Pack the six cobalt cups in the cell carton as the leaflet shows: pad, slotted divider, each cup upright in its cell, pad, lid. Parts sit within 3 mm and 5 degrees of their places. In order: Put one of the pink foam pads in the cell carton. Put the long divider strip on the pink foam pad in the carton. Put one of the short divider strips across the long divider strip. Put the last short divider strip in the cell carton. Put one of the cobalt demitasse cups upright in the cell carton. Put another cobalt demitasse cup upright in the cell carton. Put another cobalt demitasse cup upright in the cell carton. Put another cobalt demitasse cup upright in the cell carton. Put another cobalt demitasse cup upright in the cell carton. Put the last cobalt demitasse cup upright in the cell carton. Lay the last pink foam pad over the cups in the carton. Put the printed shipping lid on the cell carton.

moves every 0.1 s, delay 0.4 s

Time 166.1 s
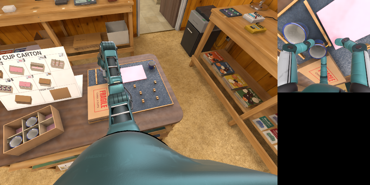C556 R459646382505600501570497429059t500464653i536521652m468518654e485611309

hold
hold
R500487500
R500473500
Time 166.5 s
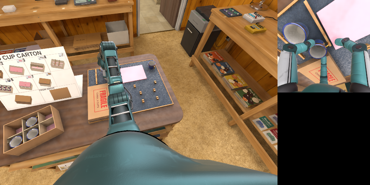C556 R459646382505600501570497429058t500465652i536521652m469518654e485611309

R499465500
R497466497501499501500
R489467488505496503500
R480472477510493504500
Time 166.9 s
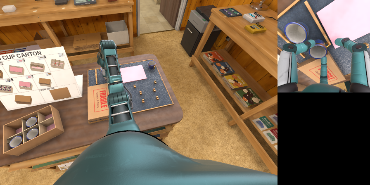C556 R459643382505600501570497429058t500466652i536521652m468518654e485610310

R474478470513491505500
R471483468514490506500
R470486468514490507500
R469488468513490508500
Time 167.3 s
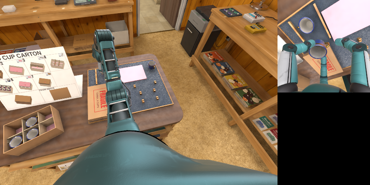C556 R456628379502600507573504432058t500466652i536521652m468518654e483607311

R467489468513489508500
R466491468512488508500
R465492467512488508500
R463494467512488508500
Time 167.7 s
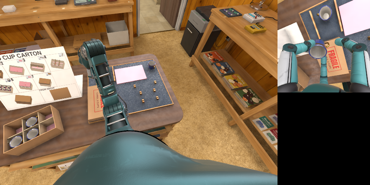C556 R445621368492596526580522444058t500466652i536521652m468518654e480618301

R460495467510487508500
R459496466508486507500
R458498466505487503500
R457499466501487500500
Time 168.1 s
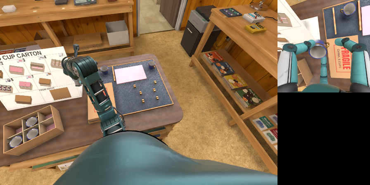C556 R430617354475588541584541465058t500466652i536521652m468518654e477627290

R456499466497487495500
R457500467495487491500
R457502468493487489500
R458504469492488488500
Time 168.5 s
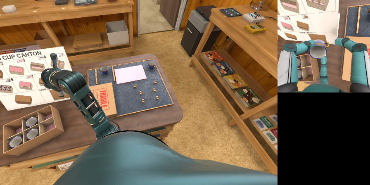C556 R409615337458579544585551489058t500466652i536521652m468519654e474631280

R458505470492489487500
R459506472493489486500
R459508473493489486500
R460509473494490486500
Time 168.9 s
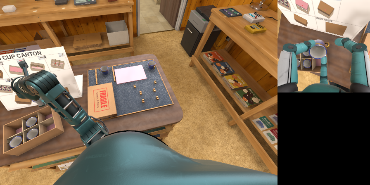C556 R390616322463588530592538503058t500466652i536521652m468519654e461625279

R460511474494491486500
R461512476495491486500
R466511479496492488500
R473509483497494491500
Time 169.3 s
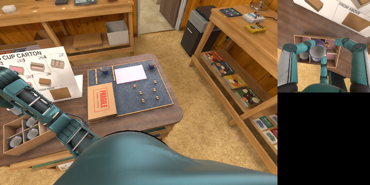C556 R372619310480597515597518515058t500466652i536521652m468519654e446613279

R485505491498497496500
R495501498
R499499501500500501500
R500500501
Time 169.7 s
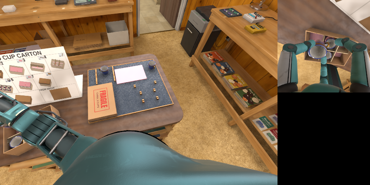C556 R358625299499600506596499527058t500466652i536521652m468519654e432595276

hold
hold
hold
R501507501
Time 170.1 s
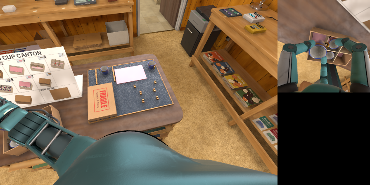C556 R355625298502600505596497528058t500466652i536521652m468519654e428588275

R501515501499500500500
R501520500
R500521500
R500521500
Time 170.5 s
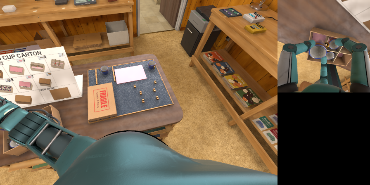C556 R355626298501600506596497528058t500466652i536521652m468519654e429589275

R500518500
R500514500
R500510500
R500505500
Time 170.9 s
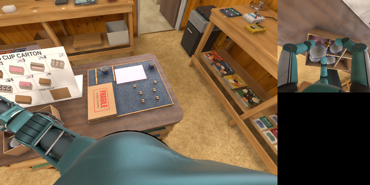C556 R355634298502600504596497528058t500466652i536521652m468519654e430592275

hold
hold
hold
hold
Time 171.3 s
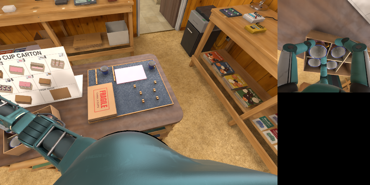C556 R355640298501600505596497528058t500466652i536521652m468519654e431594274

Rt500493500m501500500
Rt500492500
Rt500492500
Rm499500500
Rt500501500
Rt500505500
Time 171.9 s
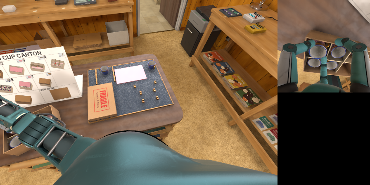C556 R355640298501600505596497528059t500465652i536521652m468519654e431594274

Rt500508500
Rt500503500m499500499
Rt500499500
hold
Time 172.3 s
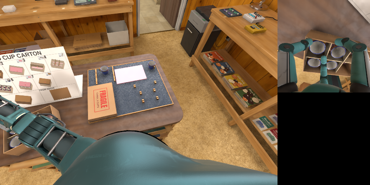C556 R355640298501600505596497528063t500458652i536521652m468518654e431594274

hold
hold
R500493500
R500487500
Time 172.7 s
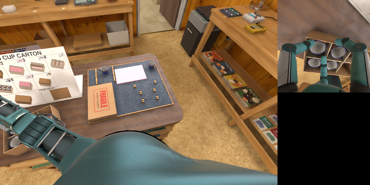C556 R355640298501600505596497528060t500464652i536521652m467519653e431594274

R500484500
R501487500
R501492500
hold
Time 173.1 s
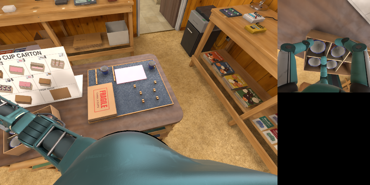C556 R355638298501600505596497528062t500462652i536521652m467519653e431594274

hold
hold
R511499506502495503500t500494500i502501500m495503499
R523497512505491505500
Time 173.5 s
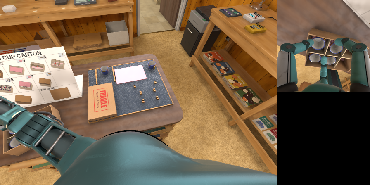C556 R355634298501600505596497528062t500462652i536521652m467519653e430592274

R533497517506488506500
R536496518506487506500
R537496519507486506500m499501500
R536496519508486506500
R535496520508487506500
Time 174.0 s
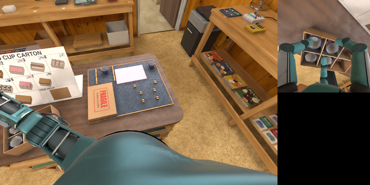C556 R360633300497600508594500535067t500458652i537521652m464521652e434599275

R533495520508487506500
R532494521510487505500
R530494521511488505500
R528494521511489505500
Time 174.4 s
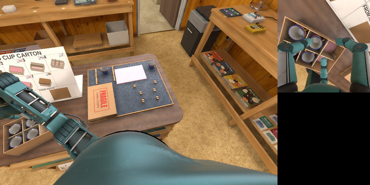C556 R375631309484597517585505553071t500456652i538522652m462522652e445612279

R527493522512489504500
R525492524513490504500
R523491525513492504500
R521489526514493504500
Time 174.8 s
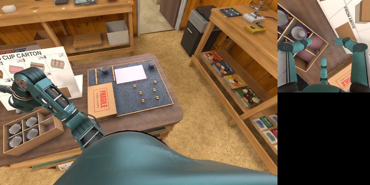C556 R387629317473593526574503567071t500456652i538522652m462522652e456620282

R519488527515494504500
R518488527516495503500
R518487528516495502500
R518487528516496501500
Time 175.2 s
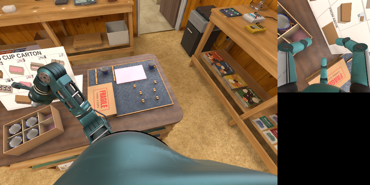C556 R398625327461584537563495578071t500456652i538522652m462522652e464623286

R518488528516497500500
R518489527517497498500
R518489526517497496500
R518490526516498495500
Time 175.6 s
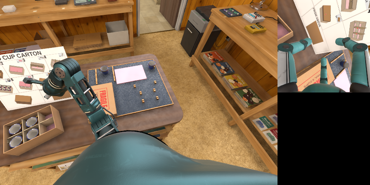C556 R407619341452570553555478580071t500456652i538522652m462522652e470624289

R518490525516498494500
R519491525515498493500
R519492524515498492500
R519493523514498491500
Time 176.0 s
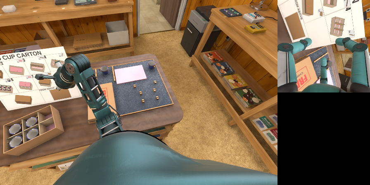C556 R414614353450556566551457575071t500456652i538522652m462522652e474624291

R519494522513498489500
R519494522513498489500
R518495520512498489500
R512497512507499493500
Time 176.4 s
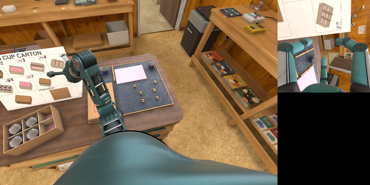C556 R422610363452546575544439566071t500456652i538522652m462522652e477623294

hold
R500500500
hold
R501499501500501499500
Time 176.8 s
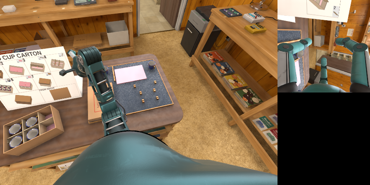C556 R431607374456536582529419551071t500456652i538522652m462522652e479622297

R508498508504500494500
R515496515508499489500
R518497518510498487500
R519498518509498486500
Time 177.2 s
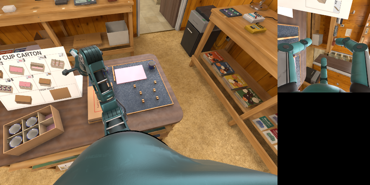C556 R432606375457536583527417550071t500456652i538522652m462522652e479622297

R521499516508498485500
R521501515507498484500
R522503514506497484500
R523503513504497484500
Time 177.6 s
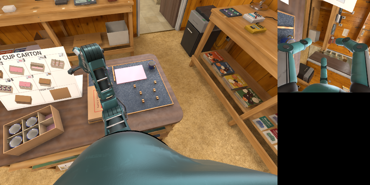C556 R437605380460533586515410541071t500456652i538522652m462522652e479620299

R523504512503497483500
R523505512502497483500
R524506511501497484500
R525506510500497484500
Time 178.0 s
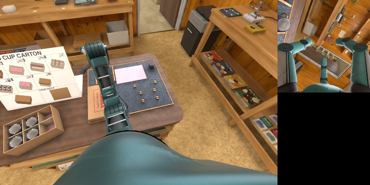C556 R445605387464532587494406532071t500456652i538522652m462522652e481619301

R525507509499496484500
R525508508498496483500
R525509507497497483500
R526510506496497484500
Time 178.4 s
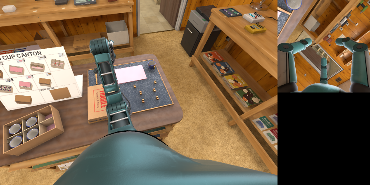C556 R457608392468538587466410527071t500456652i538522652m462522652e483617303

R527511506495496485500
R529512505494495485500
R530513504492495486500
R531515503491495487500
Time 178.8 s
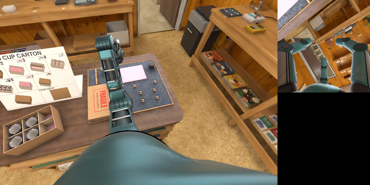C556 R468612396474548584443422527071t500456652i538522652m462522652e486615306

R532516502489495489500
R534517501488495490500
R536517503488493490500
R539517507489492491500
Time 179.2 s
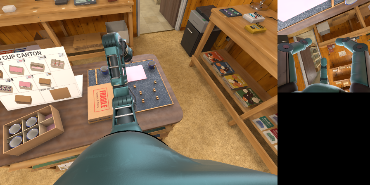C556 R481617398480561577426439528071t500456652i538522652m462522652e489613308

R542515513491491492500
R543513518494489493500
R542511521497487494500
R541508523499487495500
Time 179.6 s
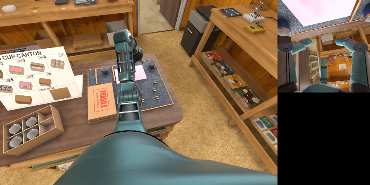C556 R496625399484576563415457529071t500456652i538522652m462522652e496610312

R536506522499489496500
R528504518500491498500
R515502511501495499500
hold
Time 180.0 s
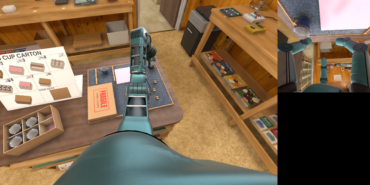C556 R514632406483583552407469518071t500456652i538522652m462522652e505602317

hold
hold
hold
hold
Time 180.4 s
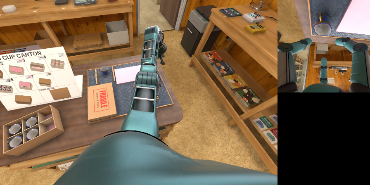C556 R526634413479585549404473505071t500456652i538522652m462522652e513592321

R500506500500495499500
R500512499500491499500
R501517498499490500500
R501518499500491500500
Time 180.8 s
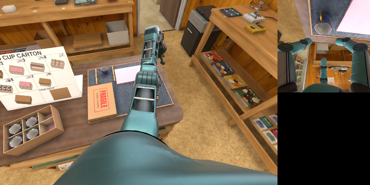C556 R526634413479584549404473506071t500456652i538522652m462522652e513592321

R500516500500494500500
R499514500
R500508500
hold
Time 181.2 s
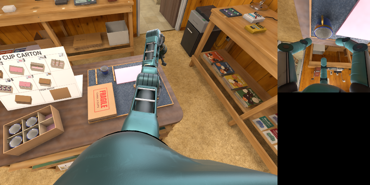C556 R526638413475585546404474496071t500456652i538522652m462522652e514594321

hold
hold
Rt500508501i495497501
Ri496498501
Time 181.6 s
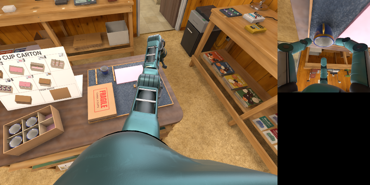C556 R526644413472585545404474490071t500456652i538522652m462522652e515595320

Rt500508500i496498501
Ri495497500
Ri495497500
Ri495497500
Rt500502499i495497500
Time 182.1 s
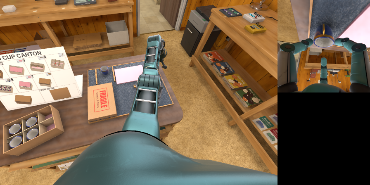C556 R526644413472585545404474491065t500462653i535520653m462522652e515595320

Rt500504500i494497500
Rt500505499
Rt500506499
Rt500507498
